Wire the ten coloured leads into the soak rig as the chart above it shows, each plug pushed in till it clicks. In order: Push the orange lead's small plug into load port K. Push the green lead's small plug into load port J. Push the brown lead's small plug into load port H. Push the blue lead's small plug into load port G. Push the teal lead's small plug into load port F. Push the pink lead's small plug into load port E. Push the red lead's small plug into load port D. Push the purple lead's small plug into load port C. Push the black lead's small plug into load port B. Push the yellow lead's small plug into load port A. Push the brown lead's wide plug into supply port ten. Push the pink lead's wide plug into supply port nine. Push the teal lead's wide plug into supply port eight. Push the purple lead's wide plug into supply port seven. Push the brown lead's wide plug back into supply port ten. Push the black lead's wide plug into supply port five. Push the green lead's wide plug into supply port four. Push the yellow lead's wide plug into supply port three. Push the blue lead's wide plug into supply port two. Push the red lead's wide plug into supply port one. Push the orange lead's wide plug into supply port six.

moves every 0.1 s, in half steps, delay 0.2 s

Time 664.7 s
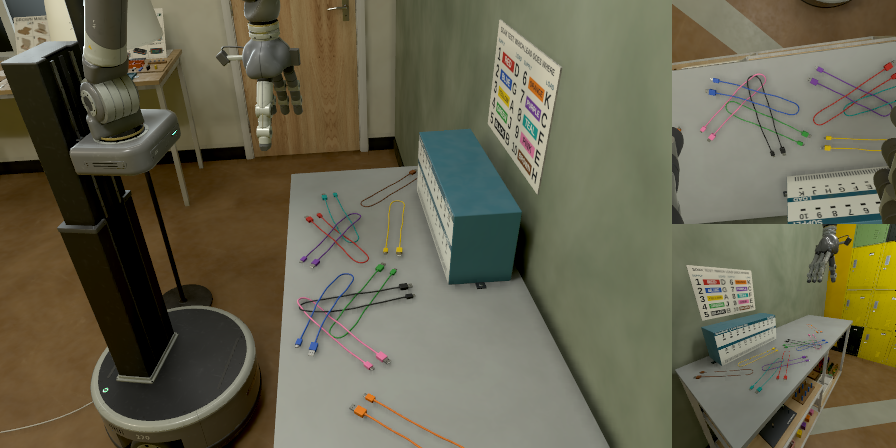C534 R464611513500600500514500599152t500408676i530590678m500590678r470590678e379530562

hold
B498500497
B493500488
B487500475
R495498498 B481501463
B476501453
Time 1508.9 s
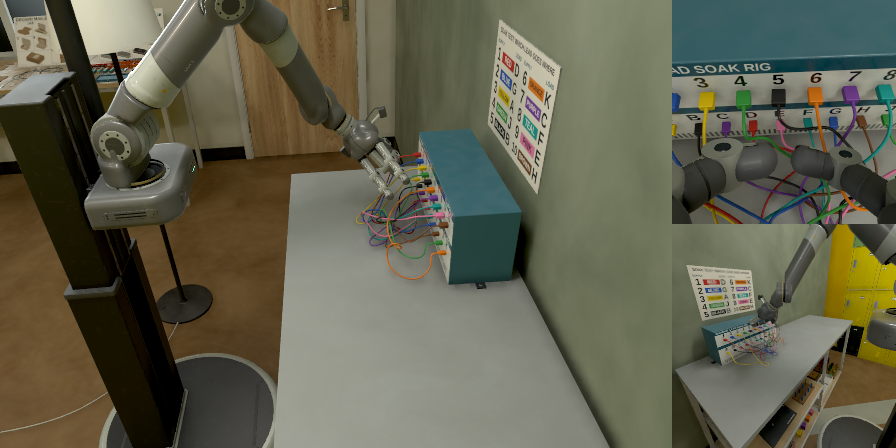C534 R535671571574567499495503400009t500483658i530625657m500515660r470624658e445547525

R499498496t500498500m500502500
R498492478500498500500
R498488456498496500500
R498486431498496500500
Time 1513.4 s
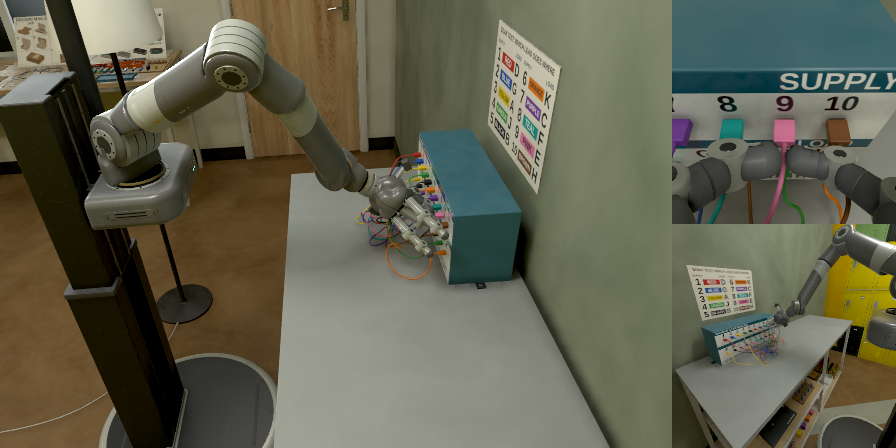C534 R553685530585553502500503400001t500487658i530625657m500511660r470625657e454568488

Rt500500499m500499499
Rt500503498i500497503m500496498r500497503
R504502499i500494505m500497498r500494505
R506502499i500493506r500493506
R510502498r500493506
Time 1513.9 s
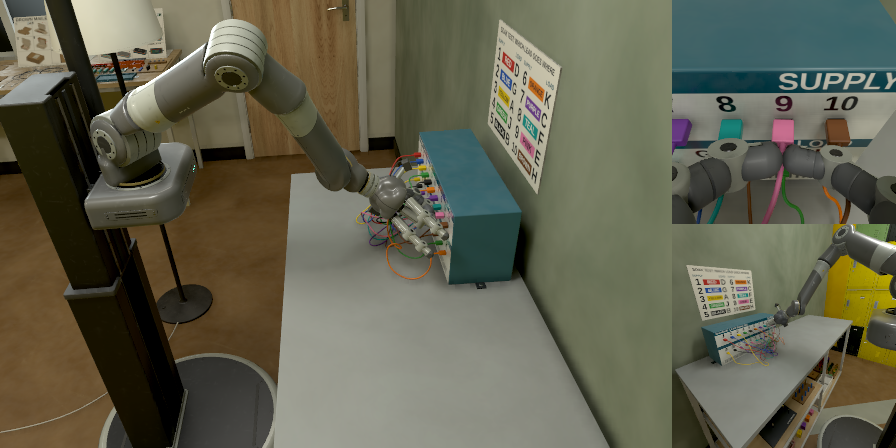C534 R553685529585553502500504400000t500487658i530625657m500509660r470624657e454568488

R512502500i500494504r500493505
R514502499r500495503
R516502499i500496503
R520502498i500496503r500498502
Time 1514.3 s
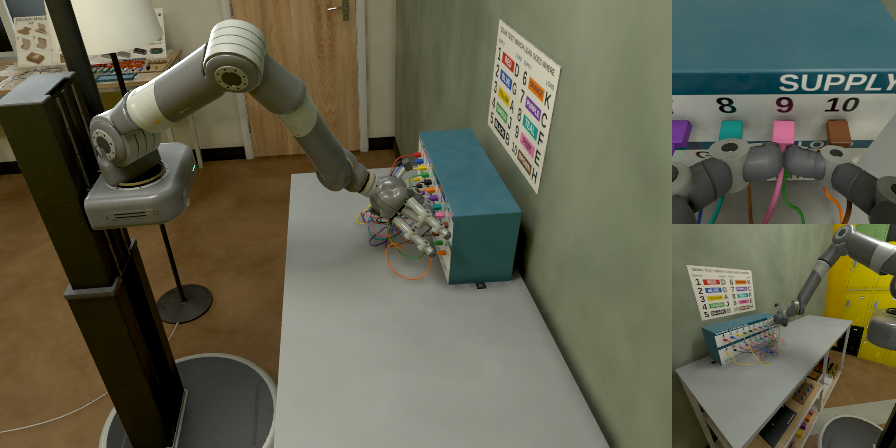C534 R554685530585553502500504400000t500488658i530617664m500509660r470616664e454569488

R522502498
hold
R520502498r500500499
hold
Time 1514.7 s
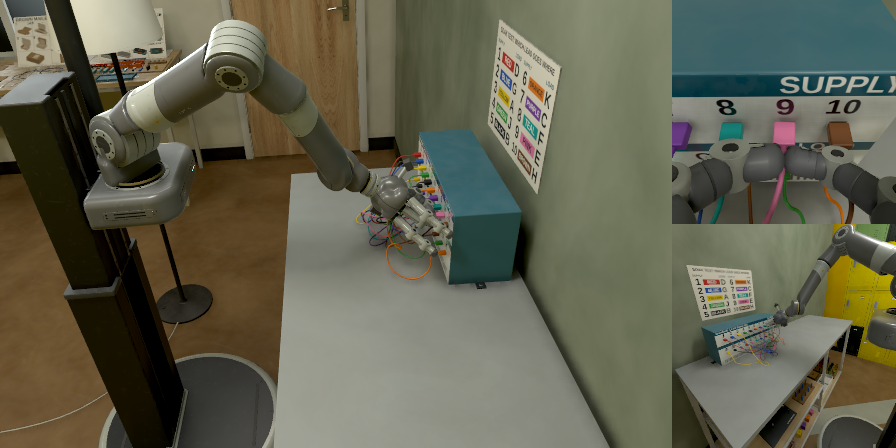C534 R554686530585553502500504400000t500488657i530611667m500510659r470613667e454569488

hold
Rr500499501
R520502496
R522500496
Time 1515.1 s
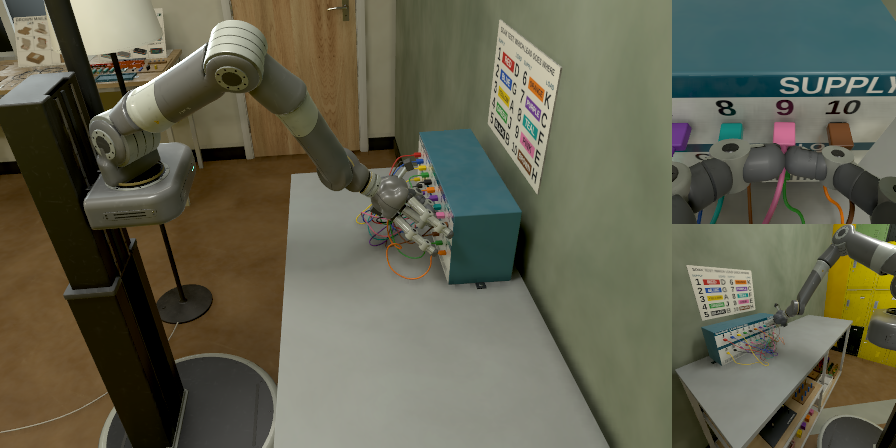C534 R554686530585553502500504400000t500488656i530611668m500510659r470612666e454569488

hold
R520502496
hold
hold
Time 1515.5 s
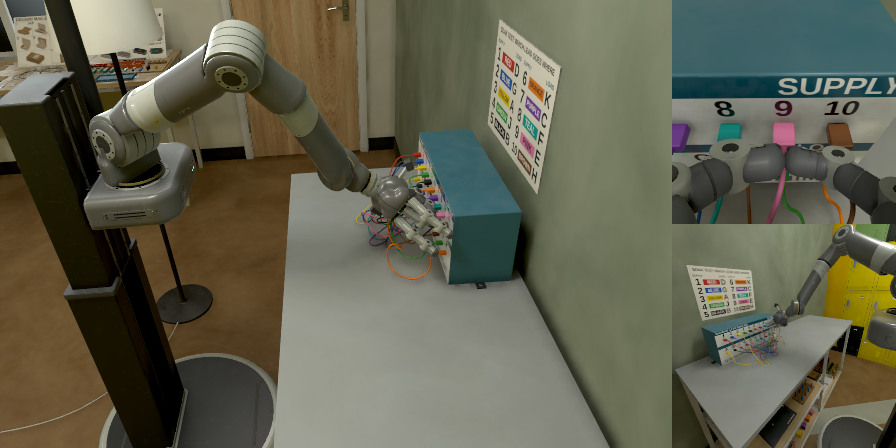C534 R554685529585553502500504400000t500488656i530611668m500510659r470610668e454569488

R514502497
R510502498
R504502499t500500501i500503498m500498500r500504497
R500502502t500497501i500510493m500502501r500510493
R498502502t500495501i500513490m500505501r500513490
R496500501i500510491r500510492
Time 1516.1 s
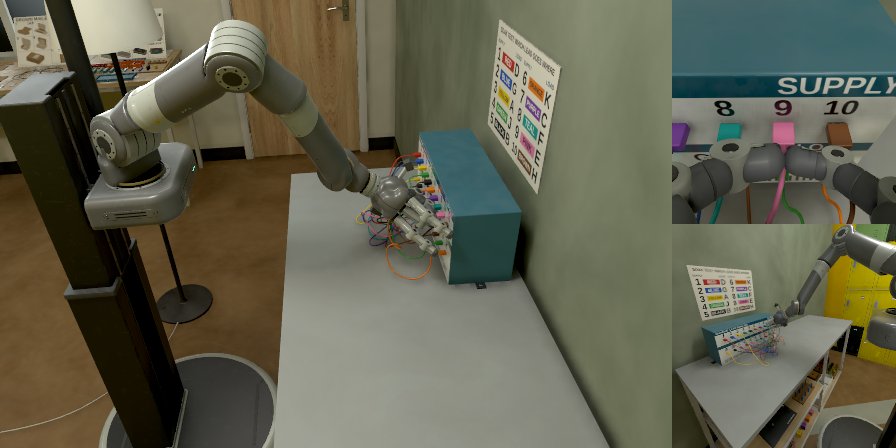C534 R554685529585553502500504400000t500488657i530611668m500510659r470611668e454569488

R492494501t500495501m500505501
R488488500i500504496r500503497
R487484498i500503497
R493484495i500503497m500500499
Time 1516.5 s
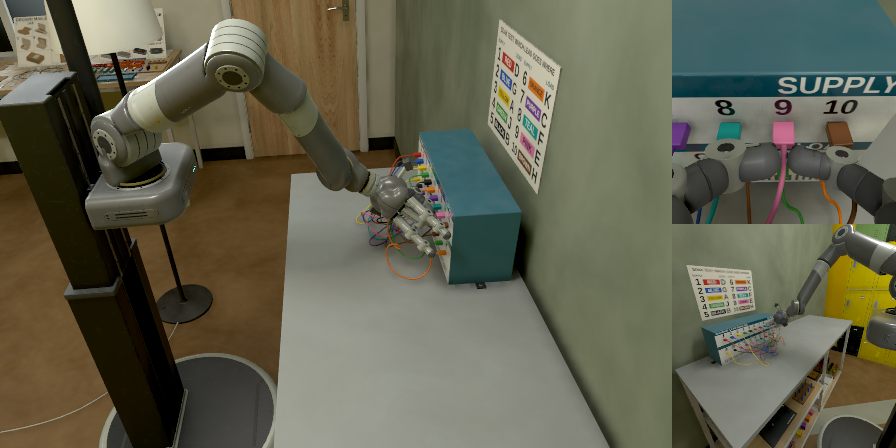C534 R554685529585553502500504400005t500485657i530621661m500513660r470623658e454568488

R494488487t500501500m500499499r500503497
R494492479t500501500i500503497m500499500
R496496468i500503497
R499500464i500503497
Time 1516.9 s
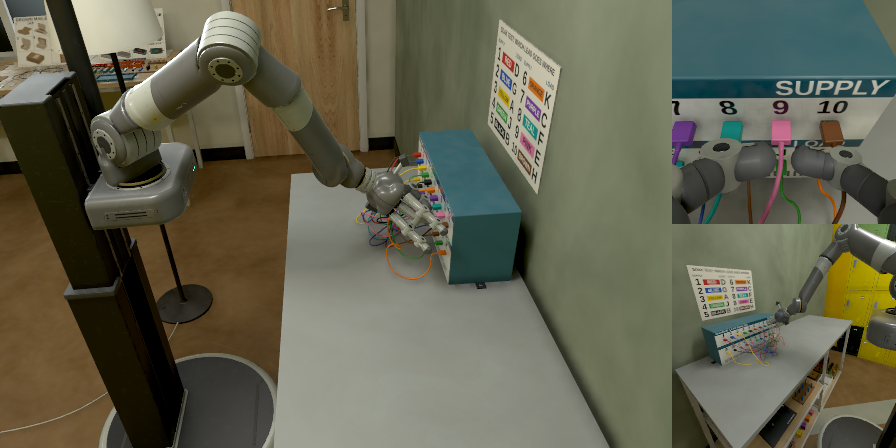C534 R551682528585553502500503400009t500482658i530619662m500515660r470622659e451565488

R502502465i500503497
R504504469
R505502483i500505496
hold
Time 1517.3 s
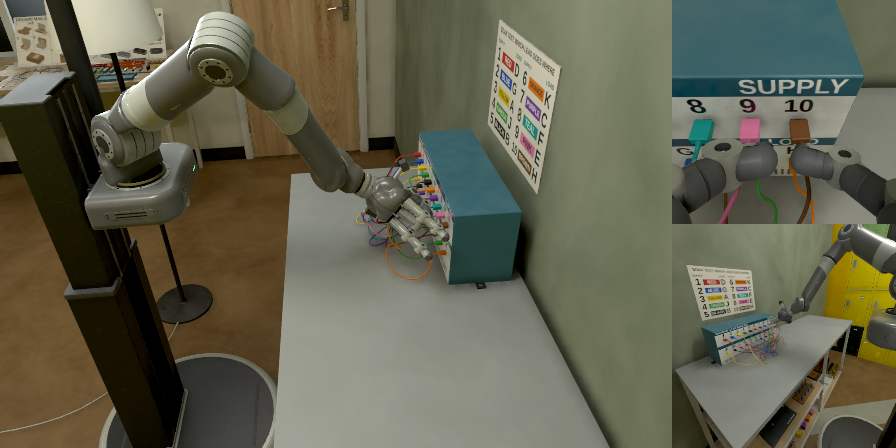C534 R551682521585553502500503400008t500483658i530616664m500515660r470622659e448564483

R500500500
Ri500505496
Ri500505496
R504506497
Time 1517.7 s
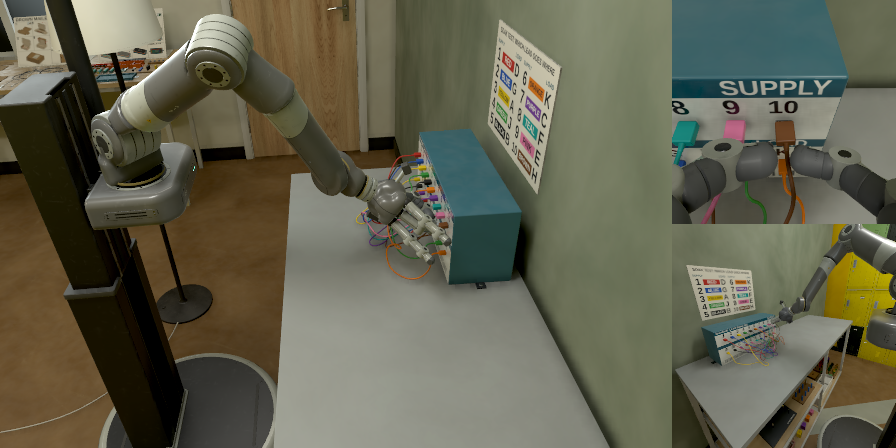C534 R552682519585553502500503400008t500483658i530620661m500515660r470622659e448565482

R507512495
R508514497i500502498
R508512501
R506508501
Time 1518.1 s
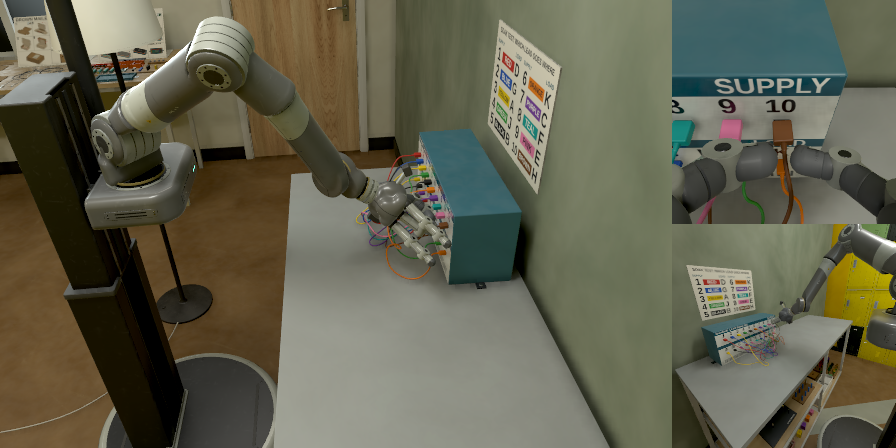C534 R552683518585553502500503400008t500483658i530623659m500515660r470622659e449566481

R504506501
R504506499
hold
hold
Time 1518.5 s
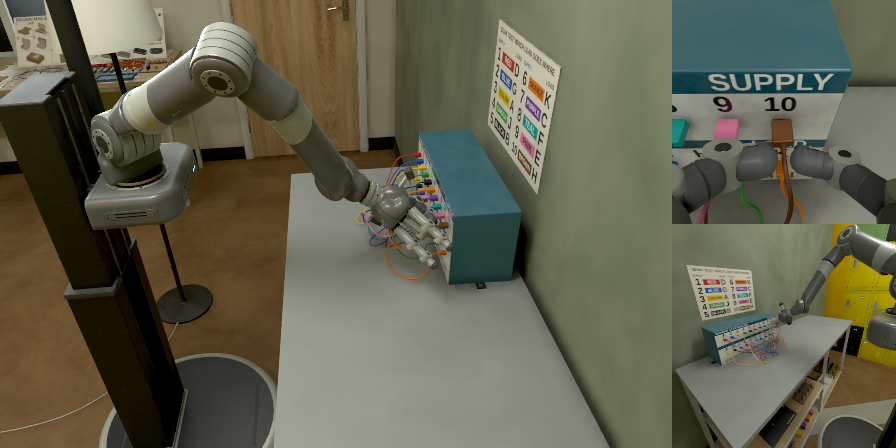C534 R554685518585553502500503400008t500483658i530623659m500515660r470622659e450568481

R502500500
Rt500504501i500502498m500496500r500502498
Rt500505500m500495500
Rm500495500
Rt500505500m500495500
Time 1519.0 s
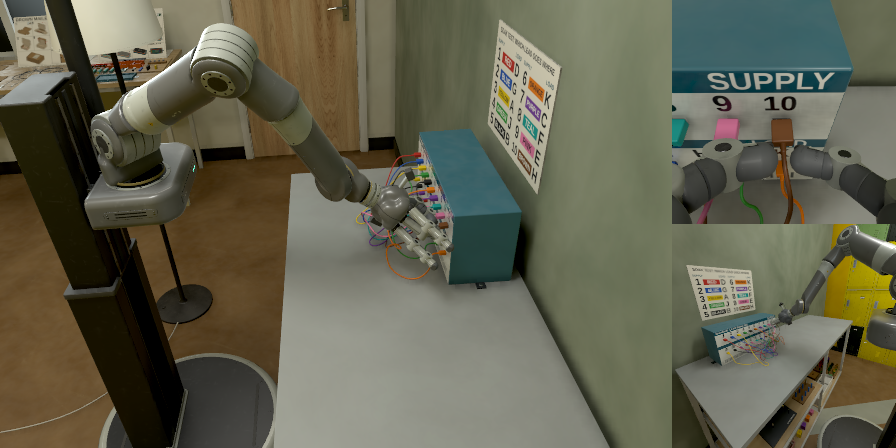C534 R554685518585553502500504400007t500484658i530623659m500514660r470622659e450568481

Rt500504500m500495500
R504502501t500504500m500495500
R507500503t500500499m500498499
R509500503t500502498i500501499m500495497r500501499
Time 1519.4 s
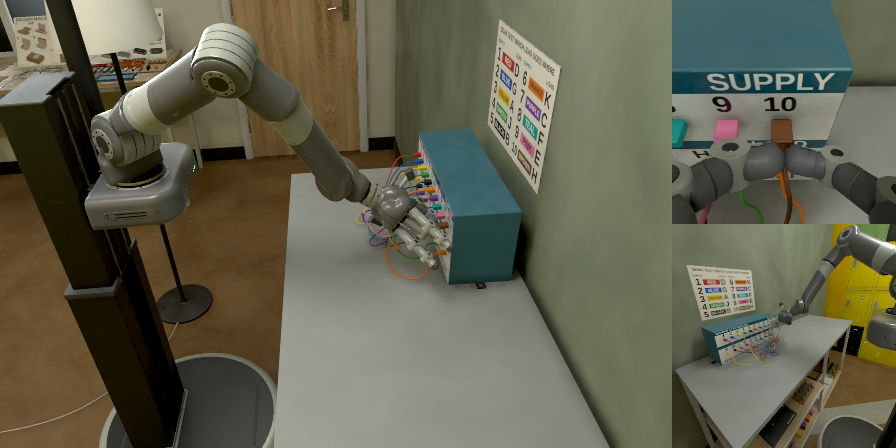C534 R554685518585553502500504400000t500488659i530622659m500509661r470621660e450568481

R511500502i500498502r500499501
R511500502i500497503r500498502
Ri500497502r500498502
Ri500498502r500498502
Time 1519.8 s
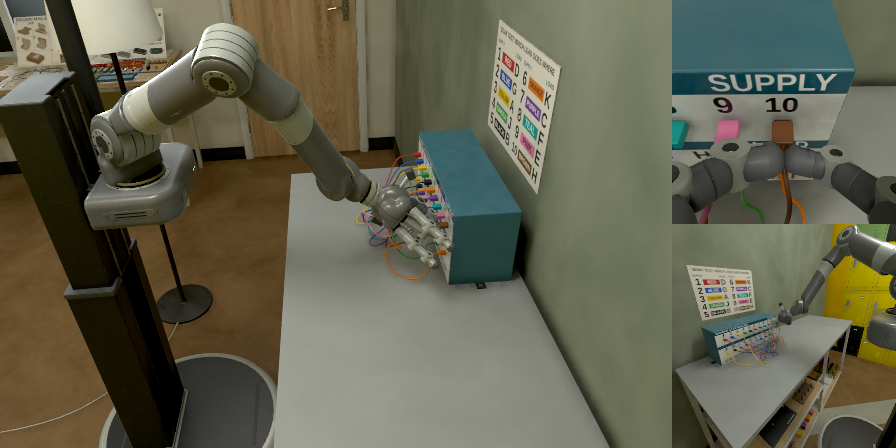C534 R554686518585553502500504400000t500488658i530621660m500509660r470620661e450568482

Ri500498502
Ri500496503r500499501
R512500500i500498501
hold
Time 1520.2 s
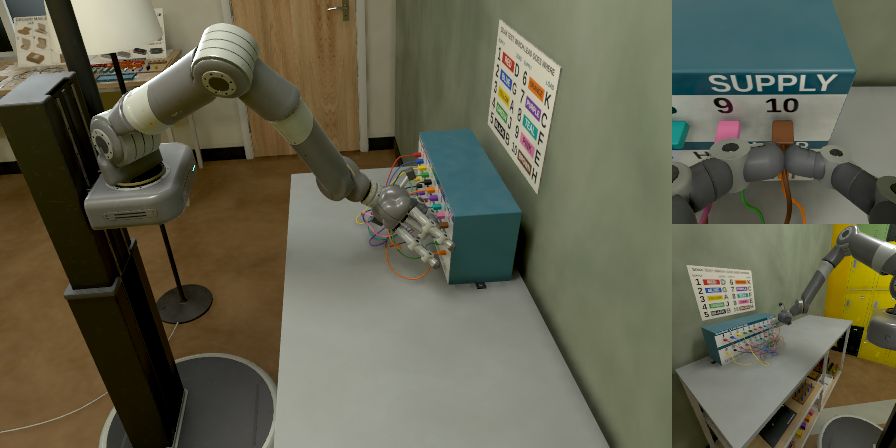C534 R554686518585553502500504400000t500488657i530618663m500509660r470617663e450569482

hold
R514500501
R516500501
hold
hold
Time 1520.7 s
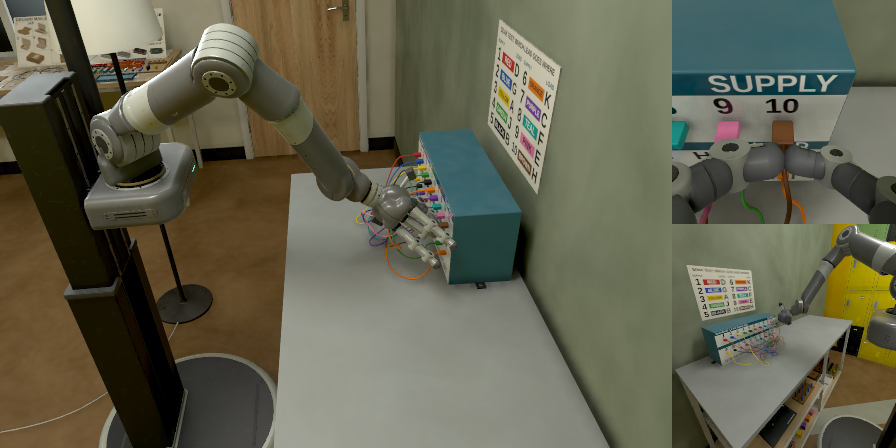C534 R554686518585553502500504400000t500488657i530611668m500509660r470617664e451569482

R510500500
R506500501i500508494
R502502502t500501500i500509493m500498499r500501499
R498502502t500498501i500506495m500502500r500505496
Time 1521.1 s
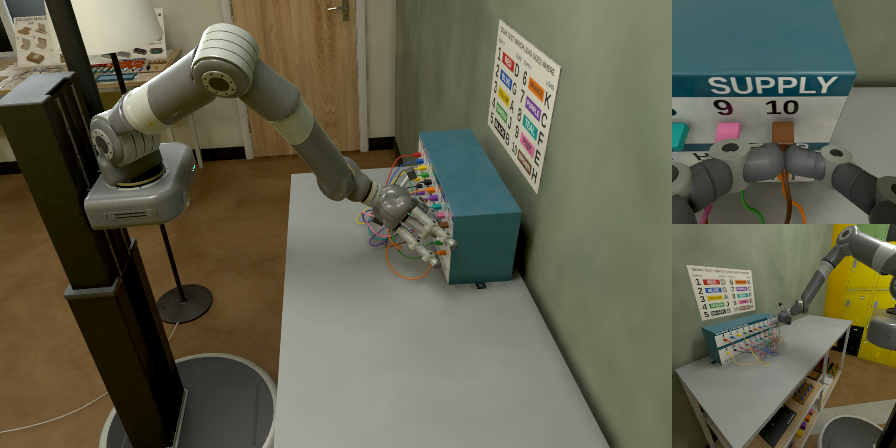C534 R555685518585553502500504400000t500488657i530611668m500509660r470617664e451569482

R496500501t500496500i500505496m500505500
R496498501t500495500i500505496m500506500
R492494501t500495500r500505496
R490488502t500496501i500505496m500502500r500504496
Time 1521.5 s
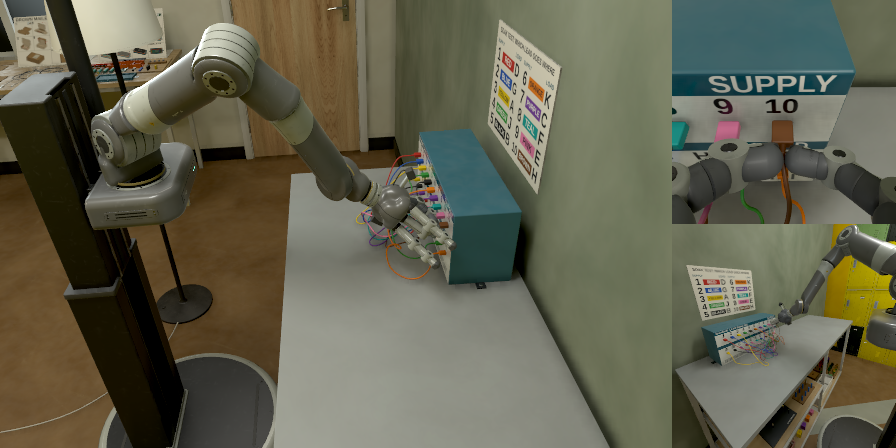C534 R554685518585553502500503400002t500486657i530615665m500512660r470620661e450568482

R492482501t500496501i500505496
R494478499t500499501i500505496
R490474500t500501500i500505496
R488466500
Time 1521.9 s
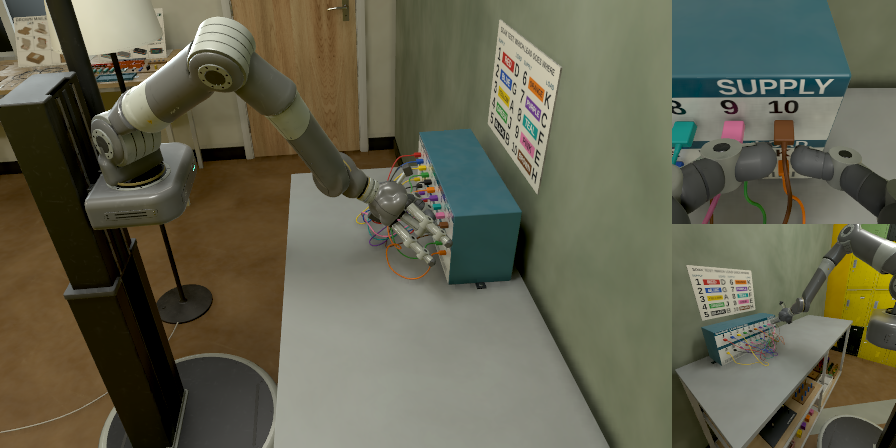C534 R552682519585553502500503400009t500482658i530621661m500515660r470624658e449566482

R484460503
R485458505i500502498
R487462506
R490468510
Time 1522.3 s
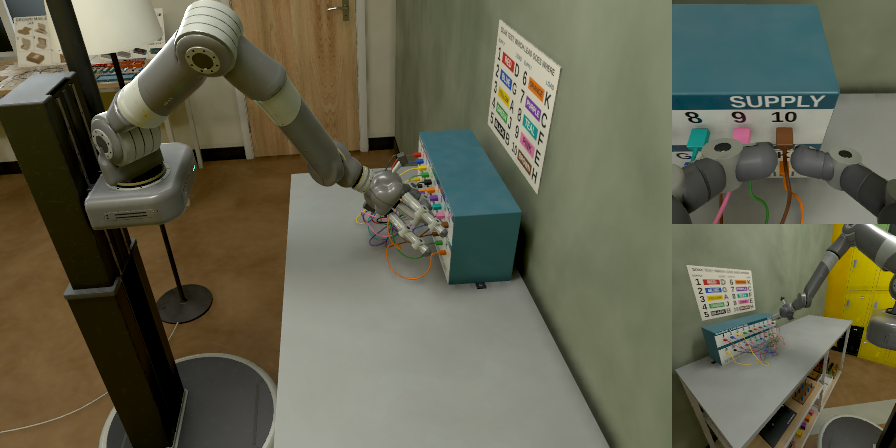C534 R549675519585553502500503400008t500483658i530623659m500515660r470624657e444559483

R492476512
R496484509
R497492505
hold
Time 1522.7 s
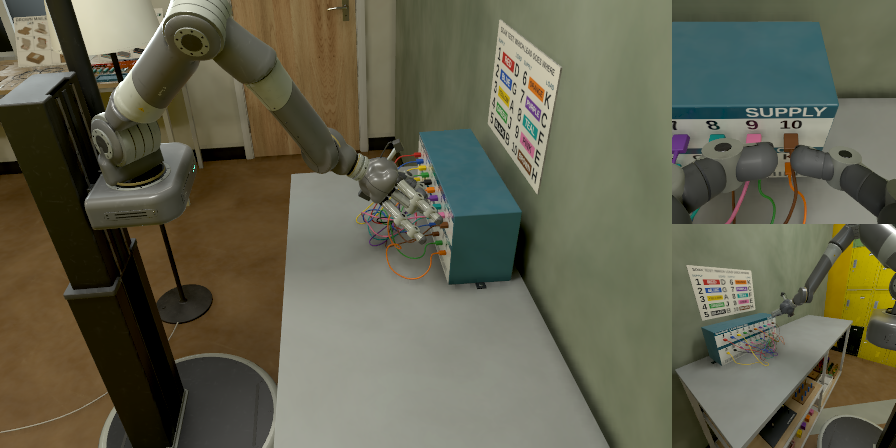C534 R547668521585553502500503400008t500483658i530623659m500515660r470624657e440552487

hold
hold
R493498507
R482496515
R471496530
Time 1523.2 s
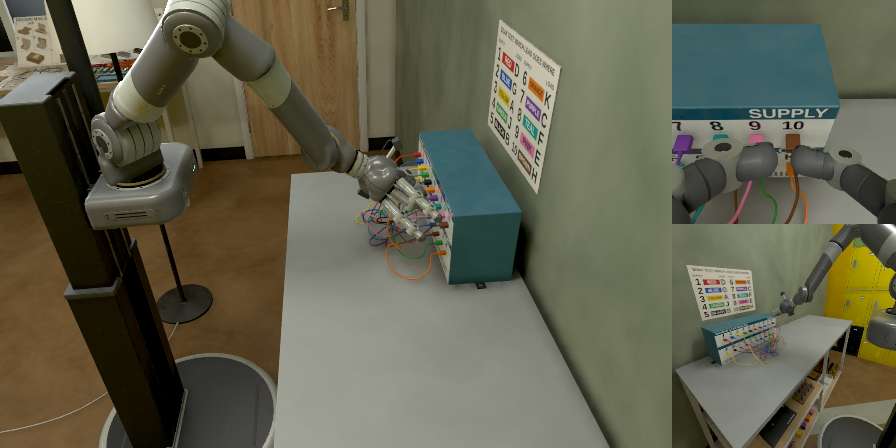C534 R547668521585553502500503400008t500483658i530623659m500515660r470624657e439552487

R462498546
R454502561
R450508574
R453512580e521502537
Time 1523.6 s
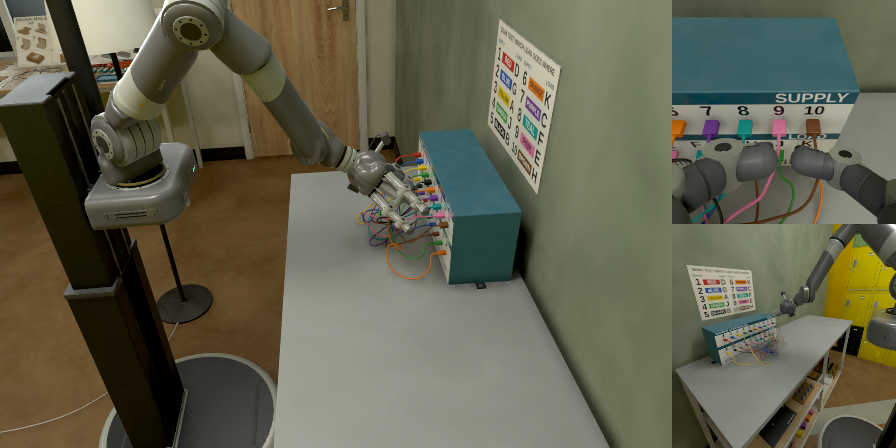C534 R539667529585553502500504400008t500483658i530623659m500515660r470624657e438549491

R458512581e525508538
R467514573
R473514566
R483510552
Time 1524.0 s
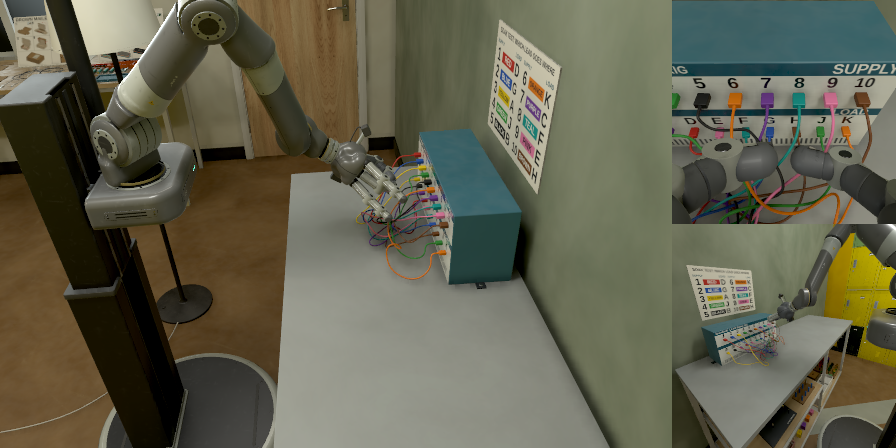C534 R529669547585553502500503400008t500483658i530623659m500515660r470624657e442549499

R490508536
R496506523
R498502513
hold
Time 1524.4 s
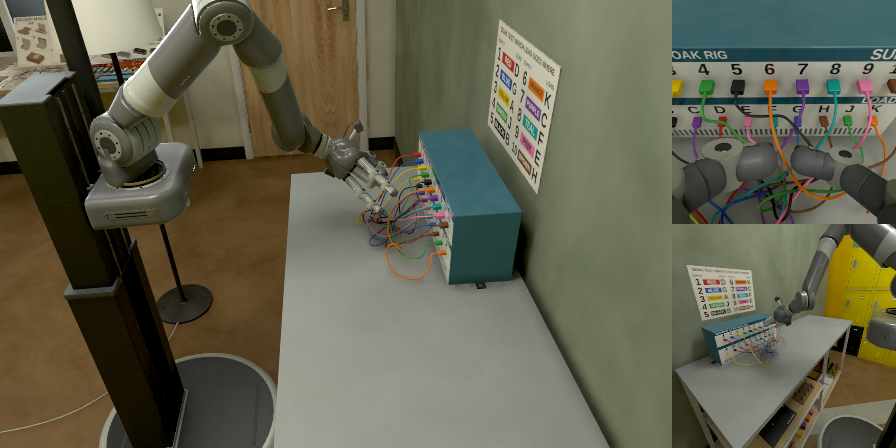C534 R526672557585553502500503400008t500483658i530623659m500515660r470624657e447552506

R500500500
hold
hold
R503500491
R503502481
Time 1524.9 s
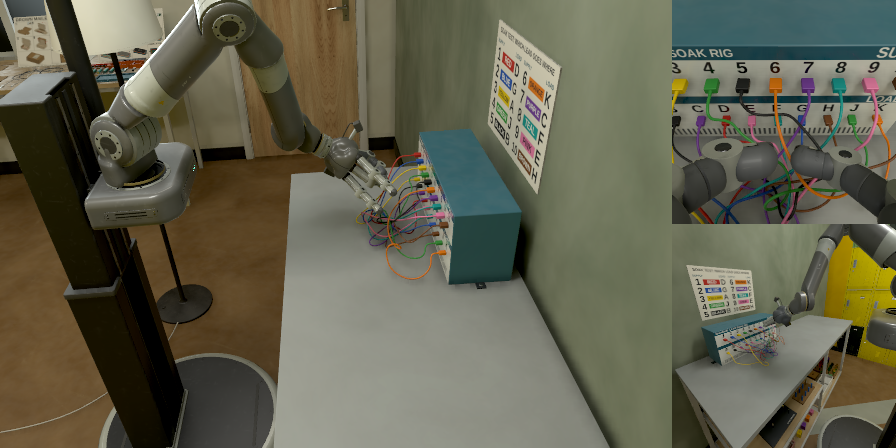C534 R526672558585553502500503400008t500483658i530623659m500515660r470624657e448552507

R504504467
R508504456
R510506445
R510508443e490506457
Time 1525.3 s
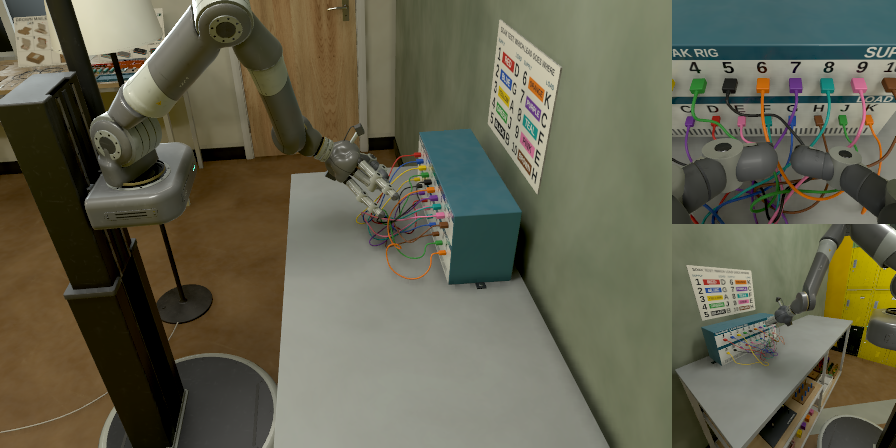C534 R527673553585553502500503400008t500483658i530623659m500515660r470624657e447552505

R509510450
R507508462
R506504477
R503502485
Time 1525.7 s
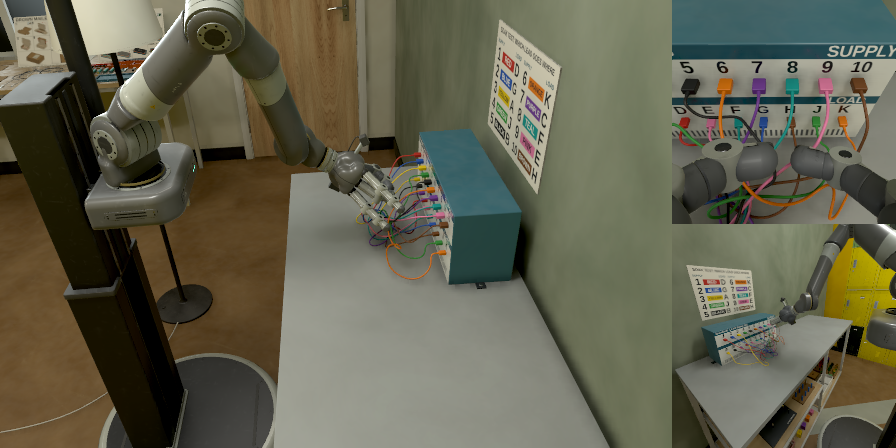C534 R529674541585553502500503400008t500483658i530623659m500515660r470624657e445553497

hold
hold
hold
R504506499500500502500
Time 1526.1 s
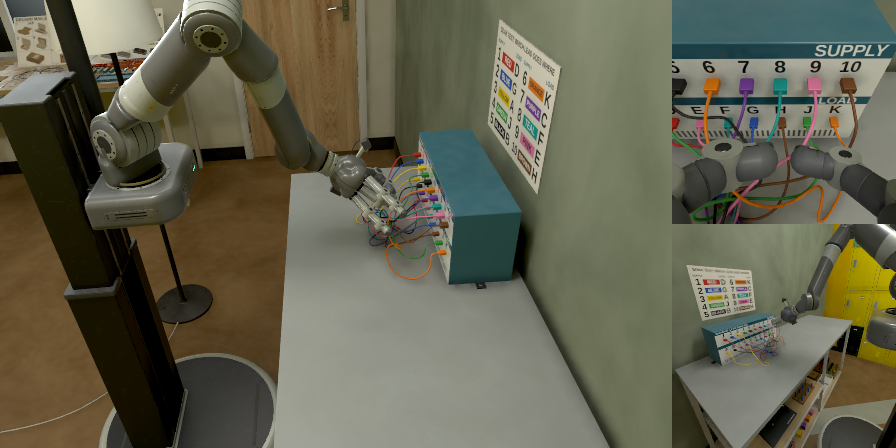C534 R530675538585553502500503400008t500483658i530623659m500515660r470624657e445553494

R510516498501500504500
R518526499501502504500
R522534498501502504500
R522540500501500504500
R522542498501500504500
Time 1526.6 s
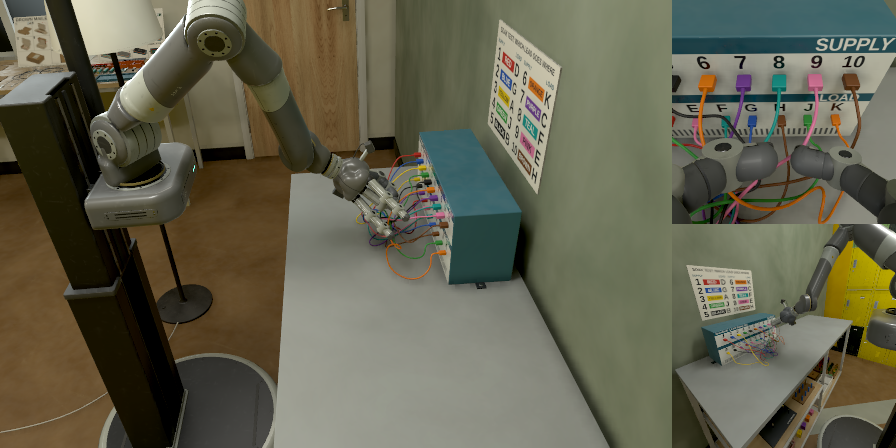C534 R532678538584555501499504400008t500483658i530623659m500515660r470624657e447556494

R522542498501500504500
R522540500501500504500
R520534500501500504500
R516526499501502504500
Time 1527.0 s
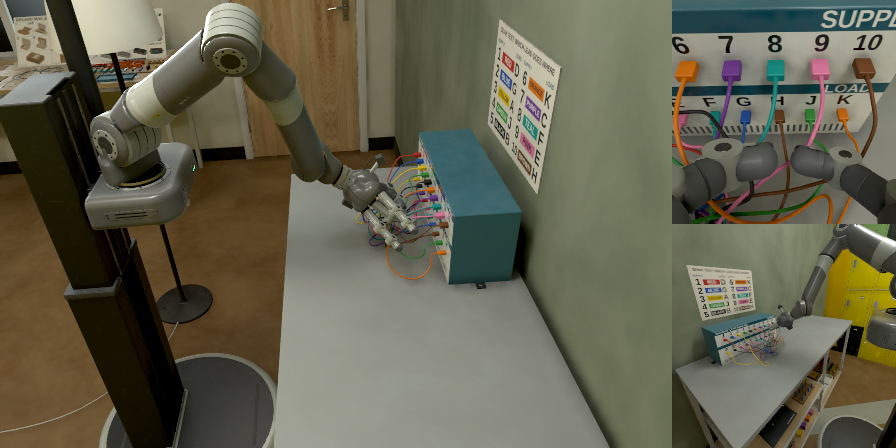C534 R537688538582557502499504400008t500483658i530623659m500515660r470624657e453564493

R510520500501502504500
R508514501501500504500
R504508501
hold
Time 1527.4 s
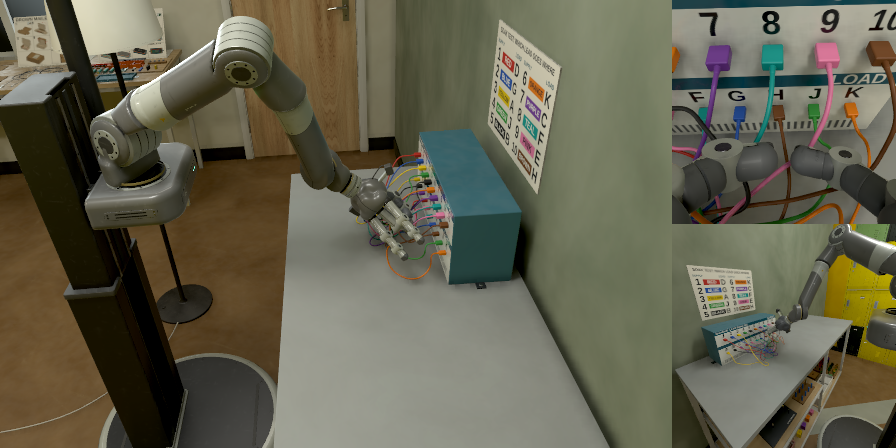C534 R541694538580560501498505400008t500483658i530623659m500515660r470624657e457569494

hold
hold
hold
R506506499m500499500
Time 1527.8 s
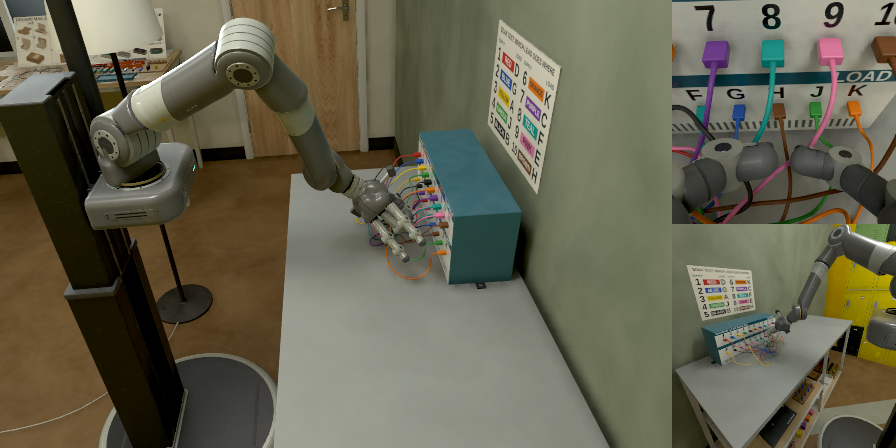C534 R541695538580560501498505400008t500483658i530623659m500515660r470624657e457569494

R510512500
R519518503m500499501
R523522504m500500501
R525524504
R523522502
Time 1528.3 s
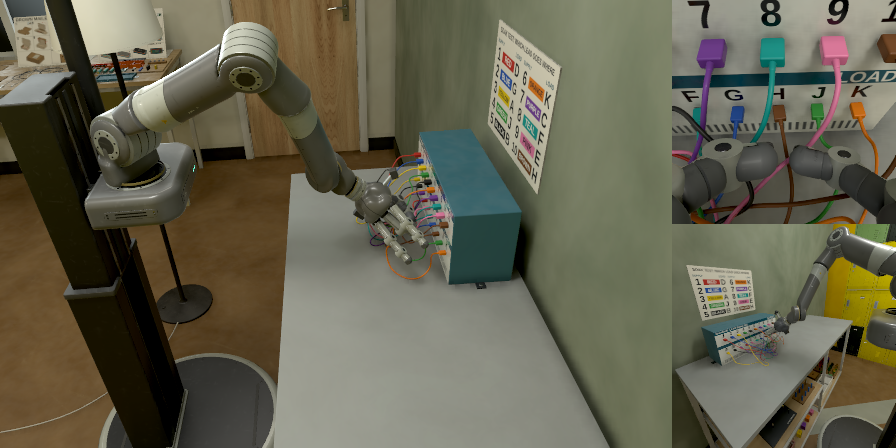C534 R544697538580560502498505400007t500483658i530623659m500514660r470624657e459572494

R518518501
R514512501
R509510503t500500501
R506508501i500503497m500501500
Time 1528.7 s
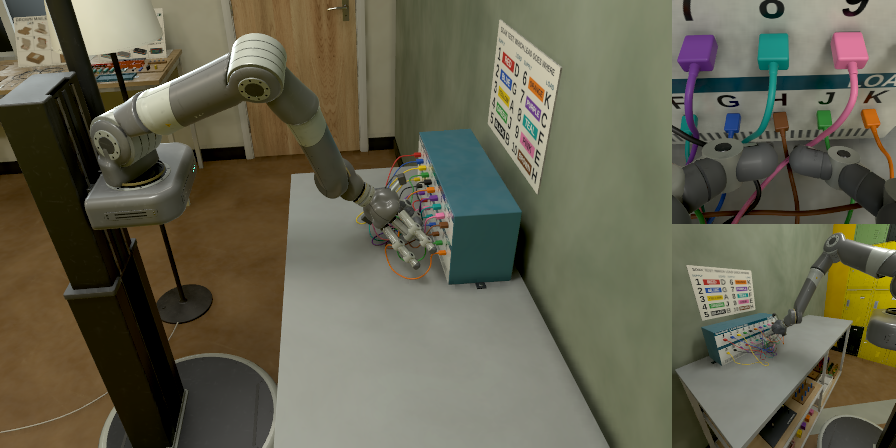C534 R549702539580560501498505400007t500483658i530623659m500514660r470624657e461577495

Ri500504496
hold
Ri500505495
Ri500505494
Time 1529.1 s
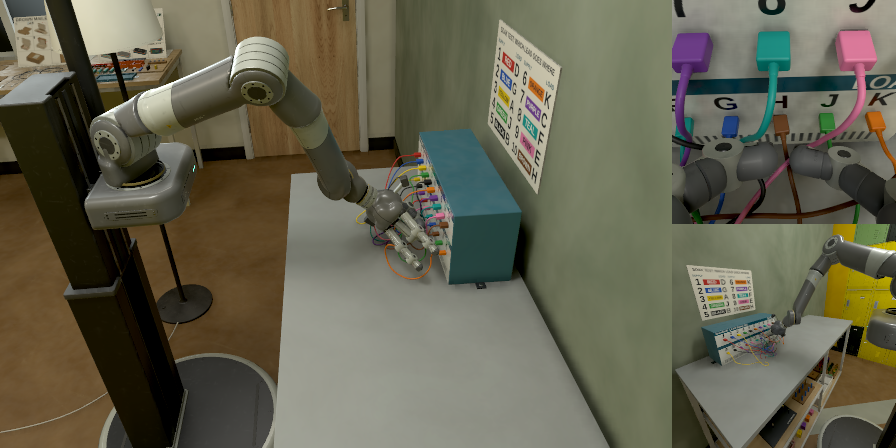C534 R550703539580560501498505400007t500483658i530623658m500514660r470624657e462578495

hold
Ri500503495
Ri500504495
R504504501t500499500i500504494
R510510500i500504494
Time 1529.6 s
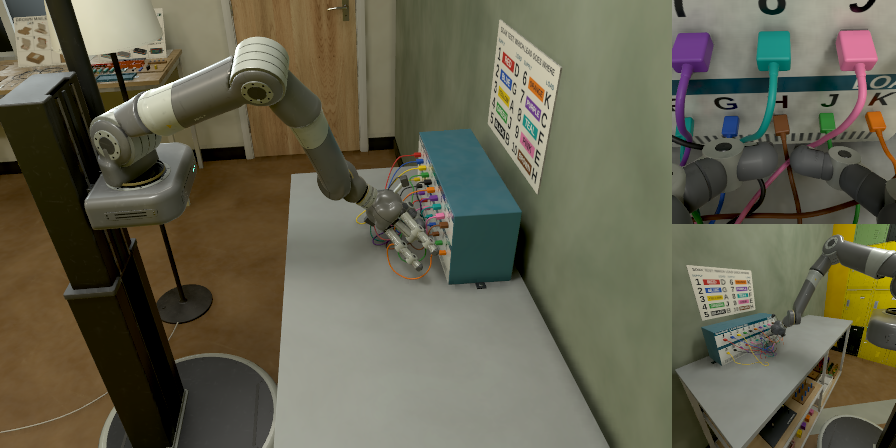C534 R550703539580560501498505400008t500483658i530624658m500514660r470624657e462578495

R514514499i500505493
R514516501t500500499i500506491m500501501
R511516502i500508490
R509516503i500508489
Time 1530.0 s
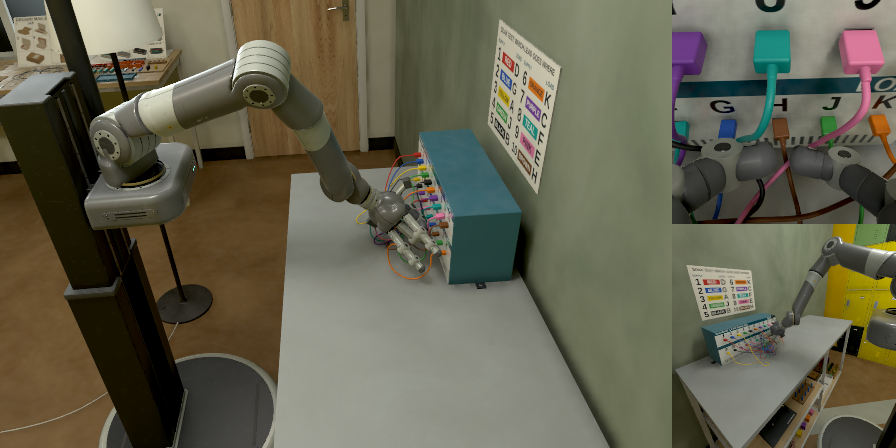C534 R552705539580560501498505400008t500483658i530624658m500514659r470624657e463580496

R508514501i500508489
Ri500507489m500502502
Ri500507490m500502503
Rt500500501i500506491
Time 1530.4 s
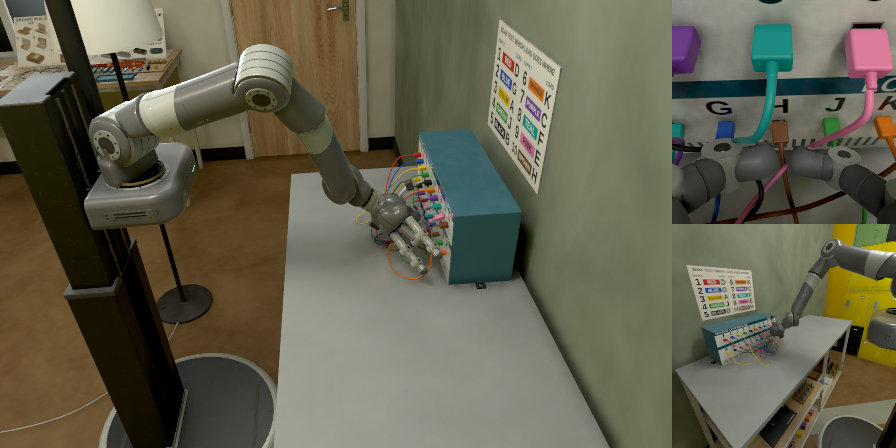C534 R553706539580560501498505400007t500483657i530629653m500514659r470624657e464582496

Ri500505492
Ri500504492
Rt500501500i500504493
R500504502t500501500i500504493m500502504
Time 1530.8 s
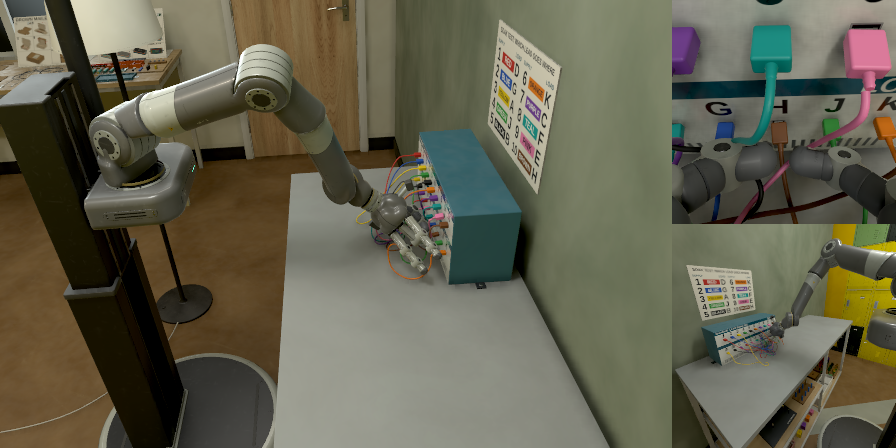C534 R553706539580560501498505400008t500483658i530632650m500514659r470624657e464582496

R496496501i500504493
R494492499t500501500i500503493
R490490500i500503494m500502502
R486488501i500503494
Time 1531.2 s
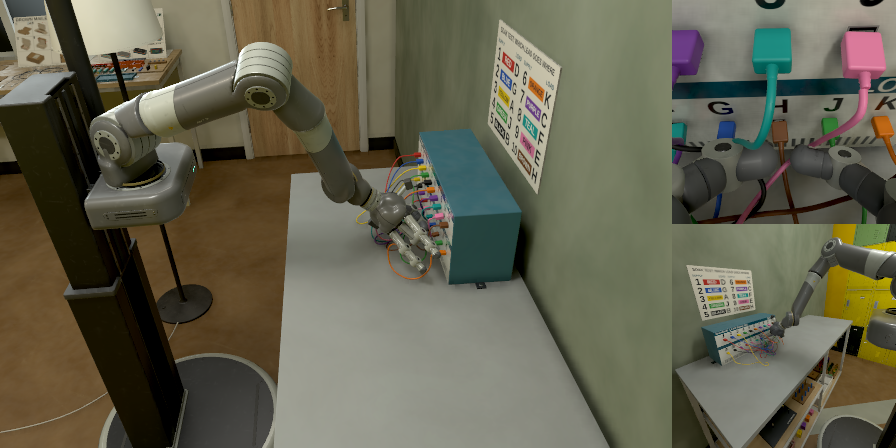C534 R552705539580560501498505400008t500483658i530632650m500515661r470624657e464581496

R486484501i500503494
R488484500i500496503m500501500
R489488498i500494506
R493494497m500500499
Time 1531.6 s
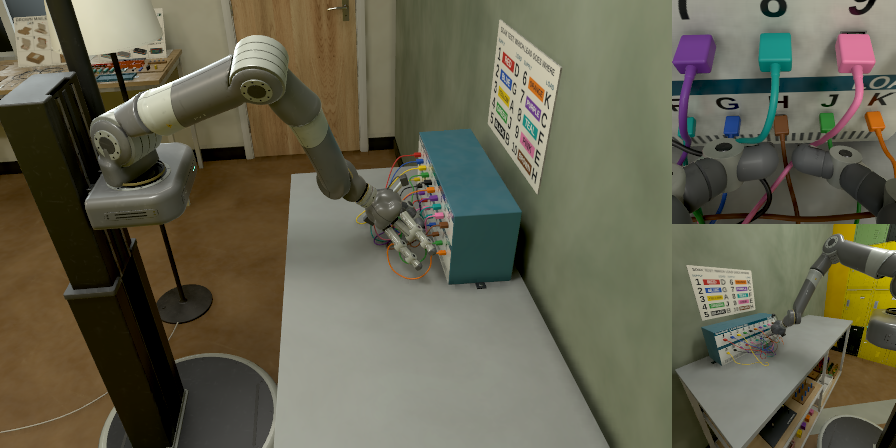C534 R549702539580560501498505400009t500484658i530631651m500516662r470624657e462578496

hold
R500498500i500502498m500499499
Rm500499499
Rt500497500m500502499
R500500498i500504496m500503499
R499498496t500496500m500504499
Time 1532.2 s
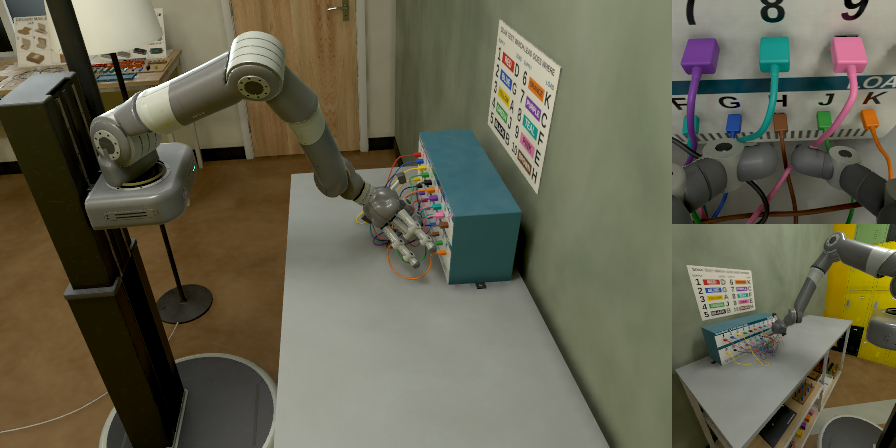C534 R548701539580560501498505400008t500484658i530622659m500515661r470624657e461576495

R499498494t500494500m500505500
R499498494t500494500m500505500
R501498494t500492499m500508500
R501498494
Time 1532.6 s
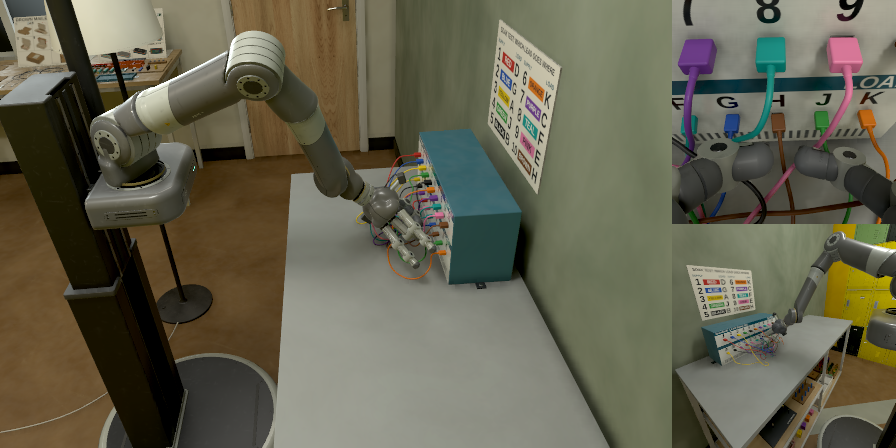C534 R548700538580560501498505400015t500480658i530622659m500518659r470624657e461575495

R499498494t500493499m500508500
R499500494t500493500m500507500
R499500494t500492500m500508500
R499498494t500492501m500508501
